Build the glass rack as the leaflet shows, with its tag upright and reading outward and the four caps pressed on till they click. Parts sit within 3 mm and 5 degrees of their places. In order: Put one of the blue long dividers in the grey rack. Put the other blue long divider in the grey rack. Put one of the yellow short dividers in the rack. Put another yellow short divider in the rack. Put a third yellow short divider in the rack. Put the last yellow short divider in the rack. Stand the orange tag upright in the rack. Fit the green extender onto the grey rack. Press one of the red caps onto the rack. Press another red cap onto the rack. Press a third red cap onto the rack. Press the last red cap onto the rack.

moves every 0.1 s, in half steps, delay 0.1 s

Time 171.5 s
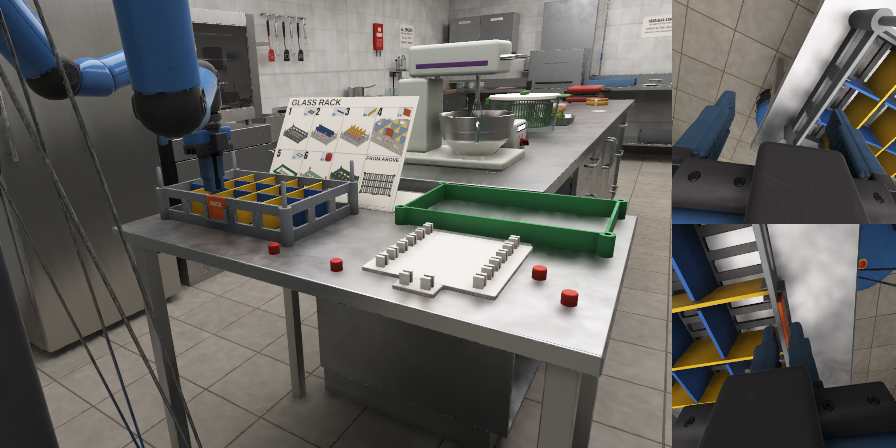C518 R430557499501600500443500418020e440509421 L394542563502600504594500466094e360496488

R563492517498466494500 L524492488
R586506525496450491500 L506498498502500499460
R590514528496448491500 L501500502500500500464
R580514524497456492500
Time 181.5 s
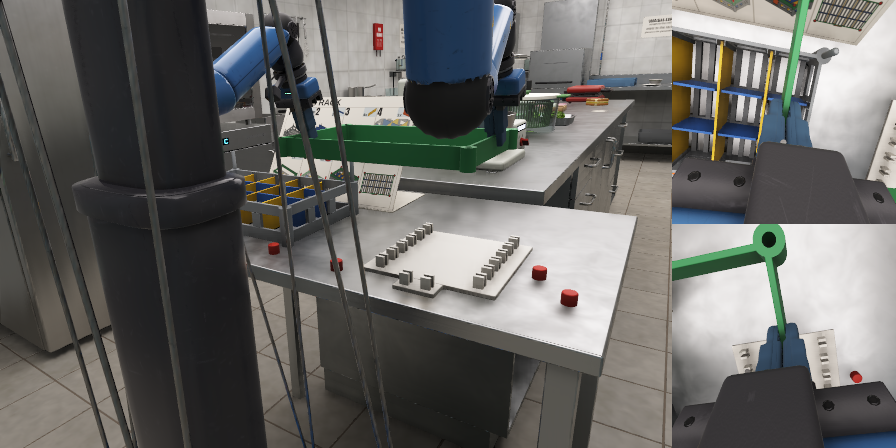C518 R574537471520594528582500443006e530509387 L483536514520594528582500442005e434510433

B493505500
B487512500
R494496498 B480518500
B473522501
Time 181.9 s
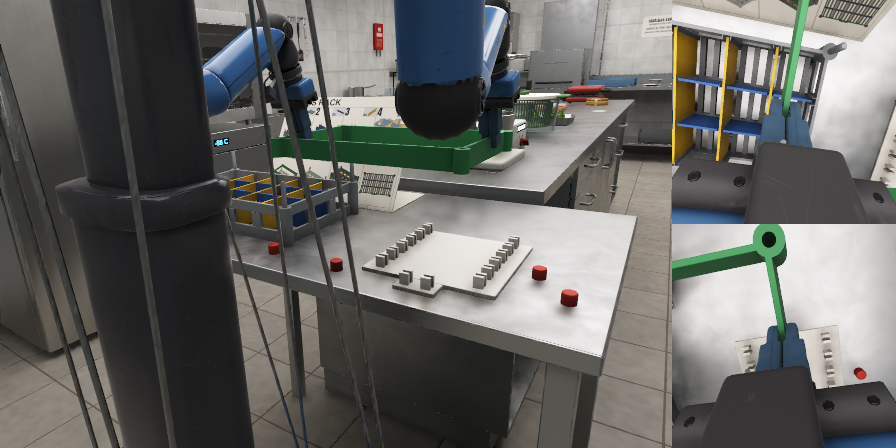C518 R568537470519594528582501443006e524509385 L477536512519594528582500442005e427510431

B468526501
B465529501
B463531501
B463531501
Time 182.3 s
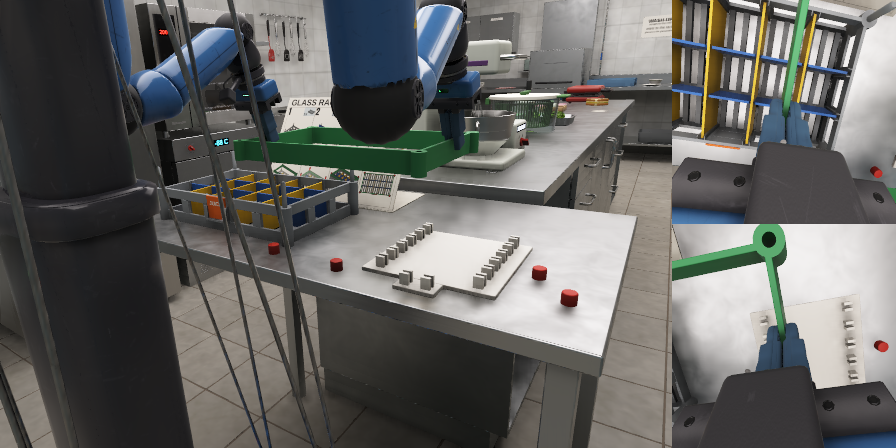C518 R548536465519594528582500443006e505509380 L456536507520594528582500443005e408510426

B464530500
B466528501
B469525501
B475521501
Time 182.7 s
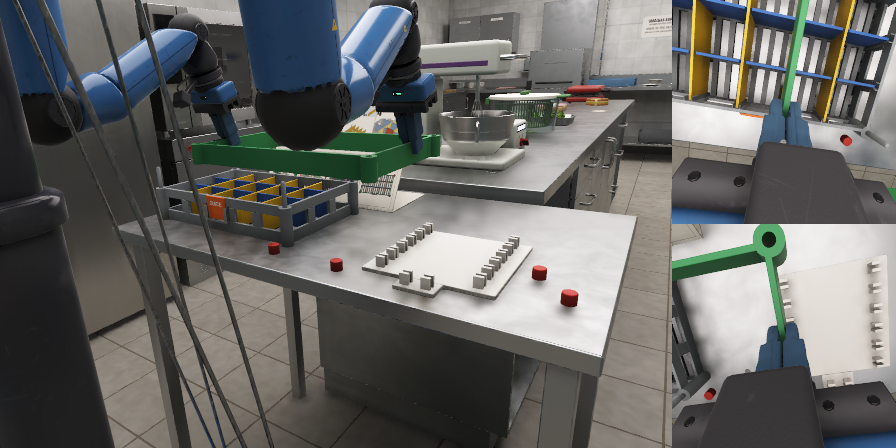C518 R528536460519594528582500443006e486509375 L437536502520594528582500443005e389510420

B481516500
B488511500
B494505500
hold
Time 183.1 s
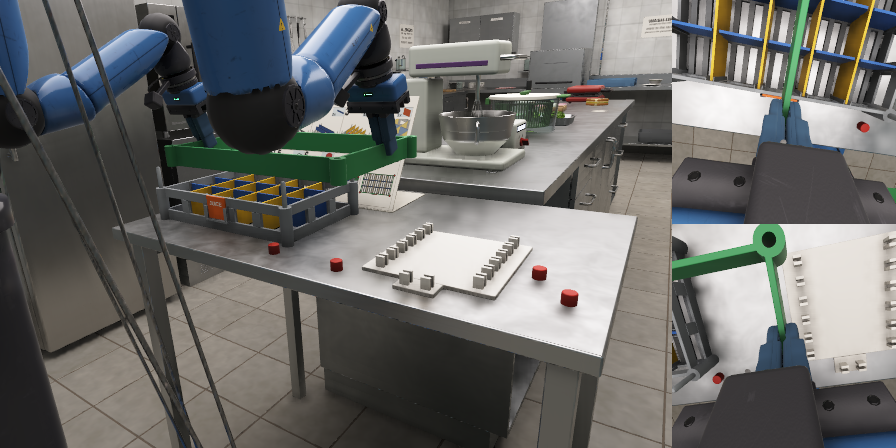C518 R520536457520594528582500443006e478509373 L429536499520594528582500443005e381510418

hold
hold
hold
R496496499
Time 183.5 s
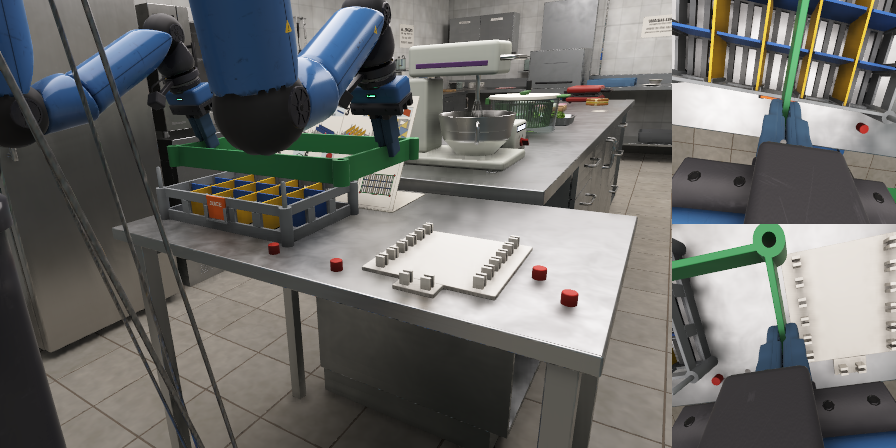C518 R522537458519594528582500443006e478509373 L430536500519594528582500443005e382510418

hold
hold
hold
hold
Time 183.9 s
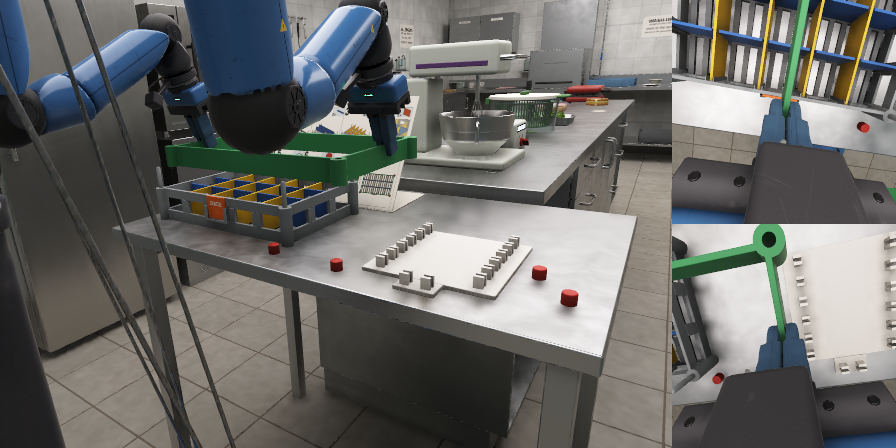C518 R521537458519594528582500443006e478509373 L430536500520594528582500443005e382510418

R482502530 L482502530
R462506562 L462506562
R451508585 L451508585
R446510593 L448510595
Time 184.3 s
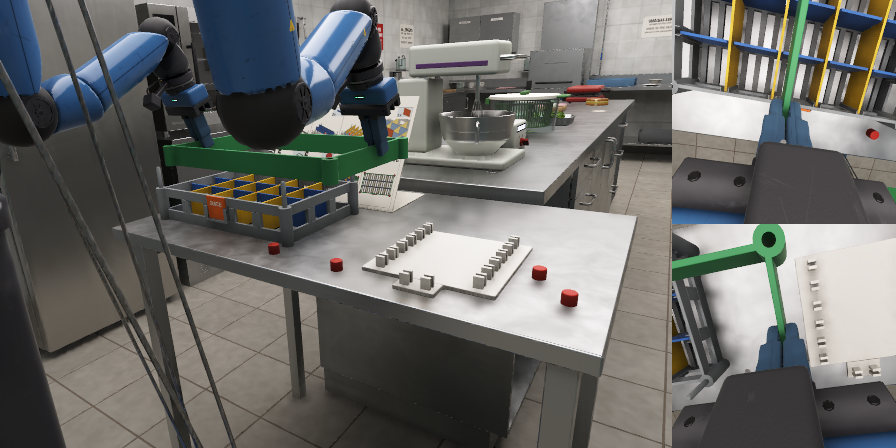C518 R515538469520594528582500443006e479508381 L423537511520594528582500443005e385510425

R445508598 L445512598
R445508595 L446510596
R446508593 L446508593
R446508591 L446508591
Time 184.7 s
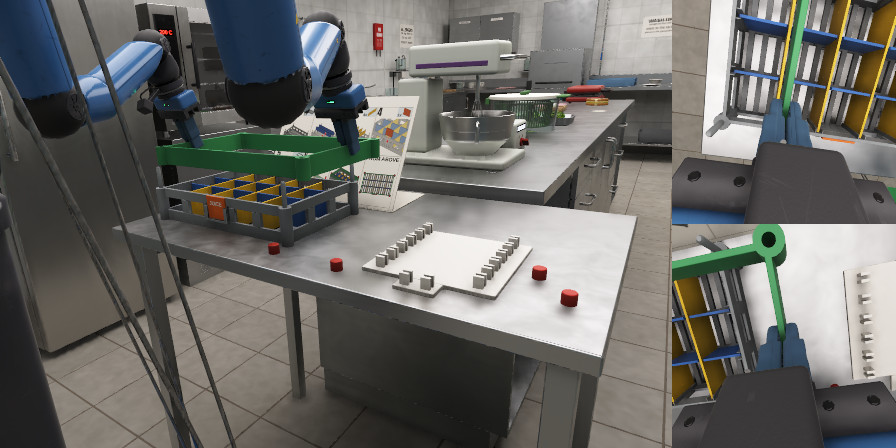C518 R502541490520594528582499443006e479503397 L411540532520594527582499443005e387508440

R451506582 L452508583
R461504567 L460506568500500500500
R477500539 L477502539
R494498510
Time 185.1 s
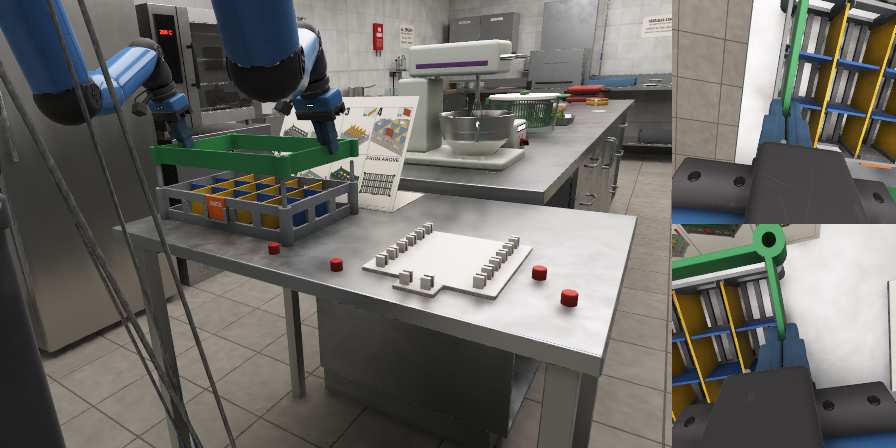C518 R494542504520594528582499443006e476497409 L402542547520594527582499443005e386505452

hold
hold
hold
hold
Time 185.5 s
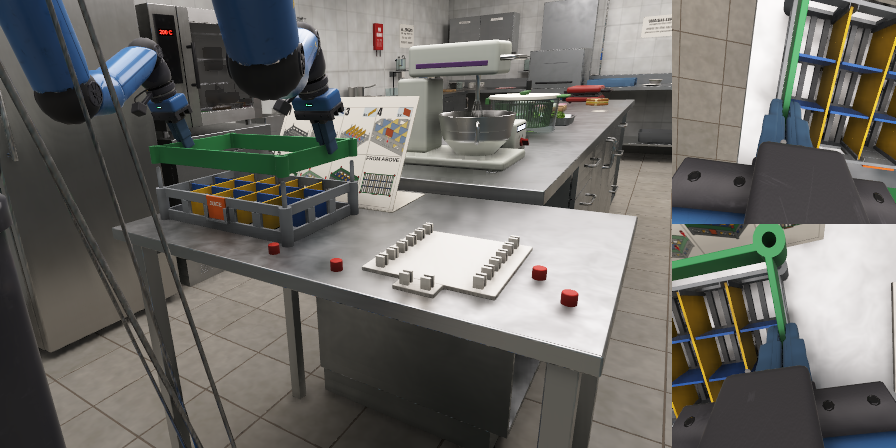C518 R494542504520594528582500443006e477497408 L403542546520594528582499443005e386505452

R494508500501500498504 L496510502500500500504
R491516498 L493518502
R494518498 L496520499
R500516497 L500516497
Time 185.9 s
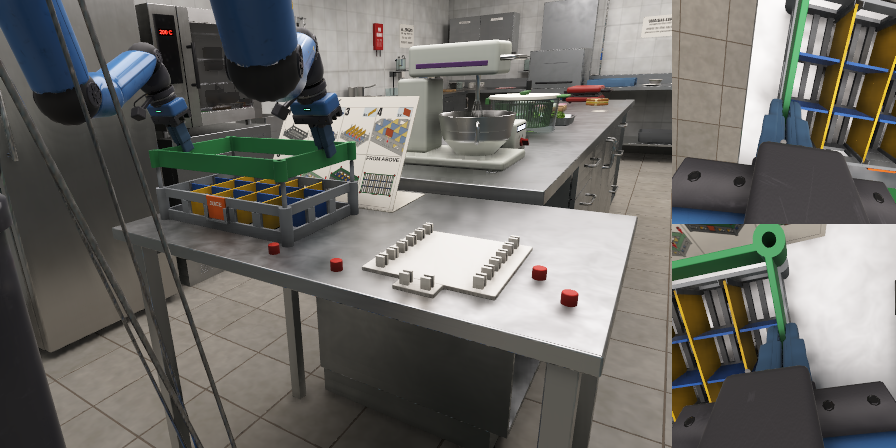C518 R493545504520594528582500443006e476497408 L402545547520594528582499442006e386505452

R500522497 L500522497
R497534497 L497532497
R497540497 L498538499
R497538497 L498540499
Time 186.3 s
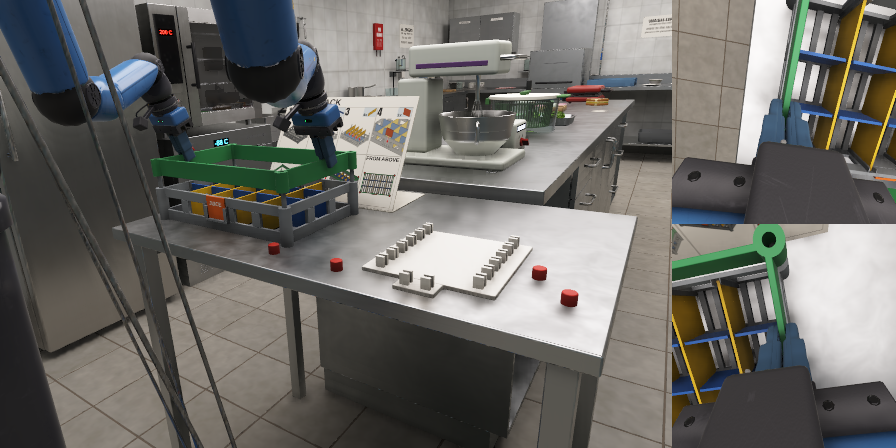C518 R493552504520594529582500443006e476498407 L402552546520594528582500443006e386506450

R497532497 L498534499
R497526497 L497524497
R497514497 L498512499
hold
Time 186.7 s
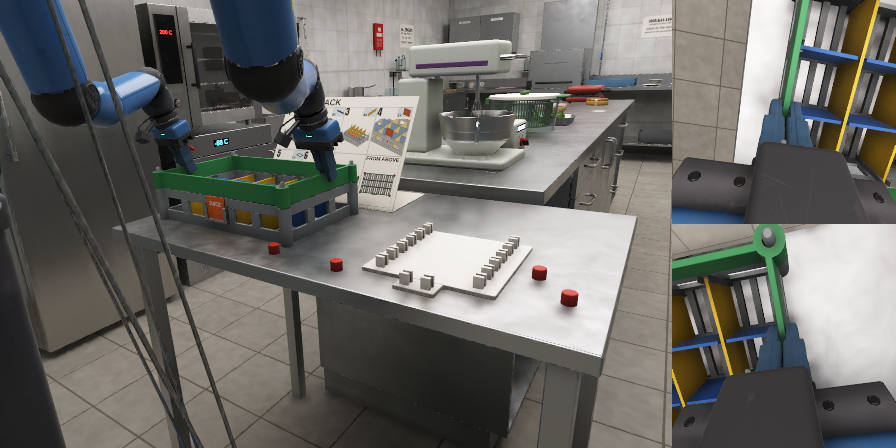C518 R493558504520594529582500443006e476497407 L402557546520594528582500442006e386506450

hold
hold
hold
R498500499497500500534 L498504499498500499534
hold
